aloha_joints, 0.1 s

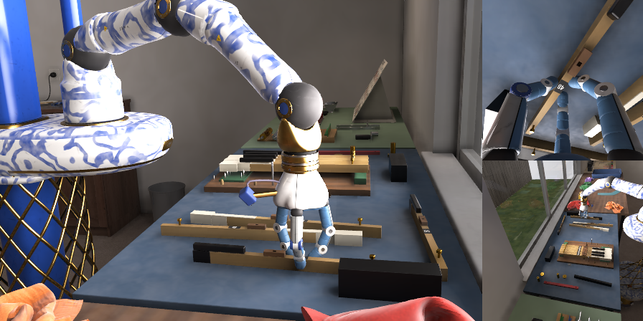R joints 26 73 -8 54 9 53 -120, 591 -305 789, 0 -1 -100, 6 100 -1, 19, tips 0 -16 148, 16 9 147, -15 9 147. Torso joints 584. Base. Camera 684 -1070 1137, -23 94 -23, 97 23 -5
[0.460, 1.279, -0.131, 0.948, 0.150, 0.920, -2.099, 0.13, 0.000, -0.016, 0.148, 0.016, 0.009, 0.147, -0.015, 0.009, 0.147, 0.584, 0.000, 0.000, 0.000]

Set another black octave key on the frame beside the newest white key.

[0.460, 1.281, -0.131, 0.945, 0.150, 0.919, -2.099, 0.10, 0.000, -0.015, 0.146, 0.013, 0.008, 0.146, -0.013, 0.007, 0.146, 0.584, 0.000, 0.000, 0.000]
